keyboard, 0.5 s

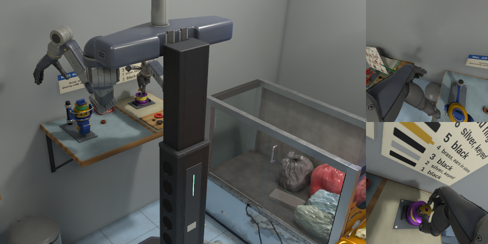R -202 914 2056, 0 100 0, -33 0 95, 16, tips 17 25 107, 17 67 108, 6 44 66, -10 41 59, -22 40 54. L -538 686 1655, 16 96 24, 98 -14 -11, 96, tips 15 12 123, 21 -106 124, 4 -106 125, -13 -107 122, -28 -104 102. Base. Camera 987, 1 47 88, 100 -2 0

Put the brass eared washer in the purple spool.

R> f3 w2 x4
